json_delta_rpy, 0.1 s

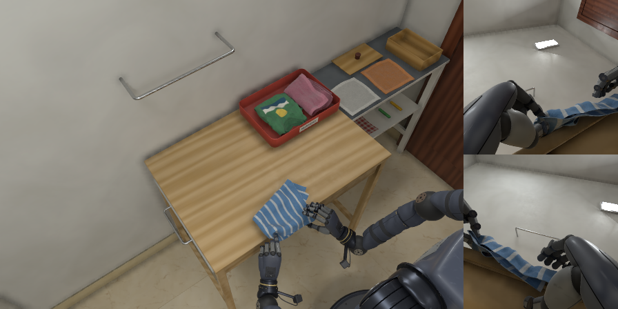R 487 84 806, 82 56 -11, 14 0 99, 60, tips 15 9 124, 21 84 125, 4 85 125, -13 85 122, -27 87 109. L 470 237 835, 80 -57 -18, -10 17 -98, 0, tips 15 -42 122, 16 -56 124, 7 -45 63, -10 -43 56, -22 -42 51. Base. Camera 43 551 2099, 53 -24 -81, -51 -86 -8

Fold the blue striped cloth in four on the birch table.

{"right": {"position": {"x": -0.2, "y": 0.0, "z": 2.0}, "grip": 0.57, "thumb": {"thumb_x": -0.3, "thumb_y": 2.0, "thumb_z": -0.1}, "index": {"index_x": 0.0, "index_y": -2.0, "index_z": 0.0}, "middle": {"middle_x": 0.0, "middle_y": -2.1, "middle_z": 0.0}, "ring": {"ring_x": 0.1, "ring_y": -2.8, "ring_z": 0.0}, "little": {"little_x": 0.1, "little_y": -2.1, "little_z": 0.0}}}
